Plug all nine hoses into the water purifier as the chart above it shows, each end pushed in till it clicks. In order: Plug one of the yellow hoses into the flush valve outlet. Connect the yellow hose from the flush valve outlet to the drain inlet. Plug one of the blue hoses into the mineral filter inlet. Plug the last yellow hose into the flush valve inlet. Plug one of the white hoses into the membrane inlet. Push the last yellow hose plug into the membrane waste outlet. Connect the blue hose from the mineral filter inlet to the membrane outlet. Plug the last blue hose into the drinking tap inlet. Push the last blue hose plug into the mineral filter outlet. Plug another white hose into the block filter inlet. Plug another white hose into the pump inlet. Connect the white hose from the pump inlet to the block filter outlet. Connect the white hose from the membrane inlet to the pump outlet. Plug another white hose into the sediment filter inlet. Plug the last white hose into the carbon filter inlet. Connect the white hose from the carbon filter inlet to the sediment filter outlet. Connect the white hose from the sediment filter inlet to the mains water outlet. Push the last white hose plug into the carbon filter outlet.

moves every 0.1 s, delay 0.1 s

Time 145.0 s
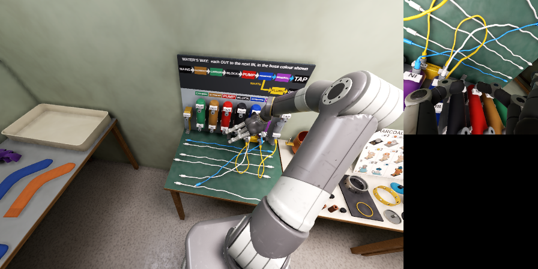C548 R563681408476595522407484467024t500475658i530624657m500522660r470623659e579552317 E492548

R473509483499483500500
R474510482499482500500
R474511482499482499500
R474513482499483499500
R474514482499483499500
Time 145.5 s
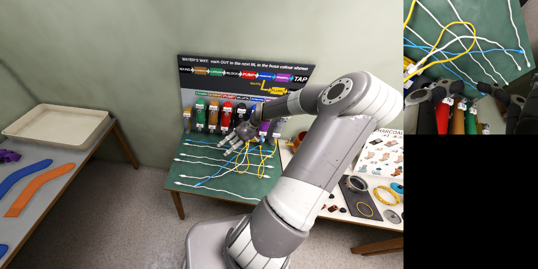C548 R548686398473595512423485438024t500475658i530624657m500522660r470623659e579553318 E492548

R475514482499482499500
R475514483499482499500
R474515482499483499500
R474515482500483498500
R474515482500482498500
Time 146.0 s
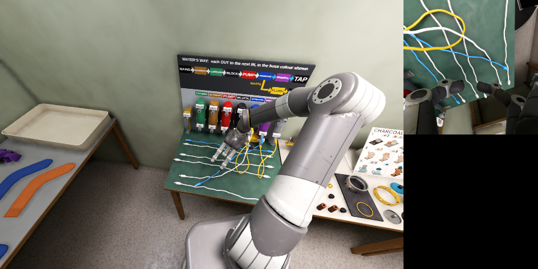C548 R534695387473596501448486416024t500475658i530624657m500522660r470623659e577556322 E492548

R475515482500482499500
R475515482500483499500
R475515482500483499500
R474516481500482499500
R474516481500482499500
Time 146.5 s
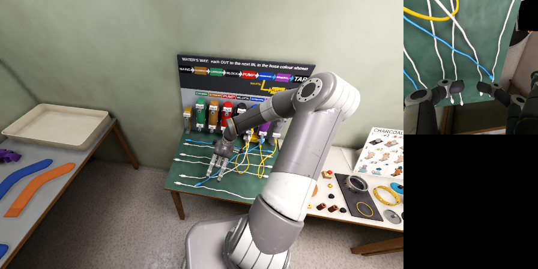C548 R522702378476597494476487404024t500475658i530624657m500522660r470623659e572559330 E492548

R475515482500483499500
R475515482501483499500
R475515482501482498500e483509515
R474515482500482498500e484512516
R474515483500483499500
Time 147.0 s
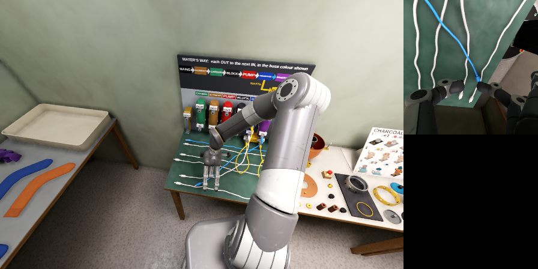C548 R507712367483598486513488402024t500475658i530624657m500522660r470623659e564564338 E492548

R476515483501484499500
R482511487501487499500
R488507491501492500500
R494504496500496500500
R498501498500498500500
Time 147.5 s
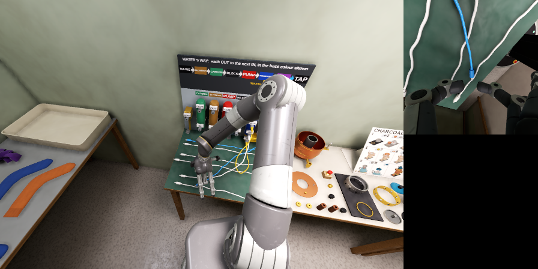C548 R496718360487598484536489407024t500475658i530624657m500522660r470623659e554568344 E492548

R499500499
hold
R500500500
hold
hold
R500508499500492500500
